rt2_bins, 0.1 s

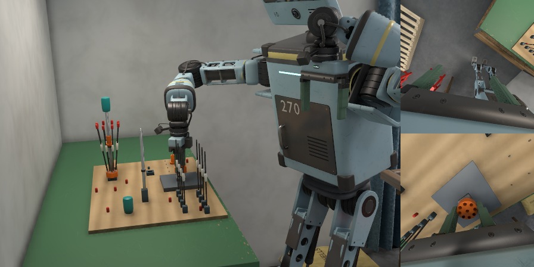R 393 -298 74, 1 0 -100, -70 -72 -1, 43. L 322 333 378, 0 0 -100, 0 -100 0, 110. Base. Camera 1141 1167 625, -48 -84 -25, -86 50 -4

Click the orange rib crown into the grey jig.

0 128 128 126 128 129 128 183 128 128 128 128 128 128 0 128 128 128
